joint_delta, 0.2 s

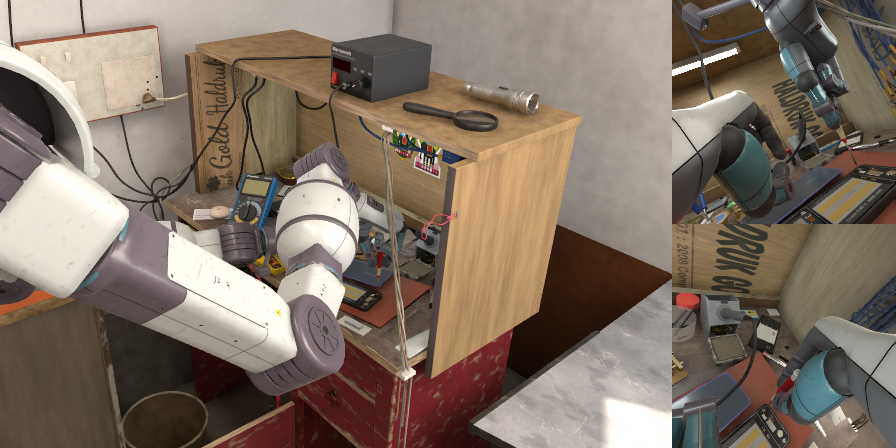R joints 58 9 -50 82 -3 -99 88, 794 -4 860, 8 4 -100, 70 -72 3, 0, tips 21 44 153, 24 70 155, 9 56 79. L joints 28 21 -26 90 -24 -8 55, 791 98 827, 69 -31 -65, -65 11 -75, 0, tips 24 -45 133, 27 -72 136, 9 -54 92. Torso joints 527. Base. Camera -74 -853 1592, 58 66 -47, 76 -65 3

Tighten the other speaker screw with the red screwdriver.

R498577484560611662300500t502513496i502486495 L500500500499500501500500t500500500i500500500m500500500 B500500500
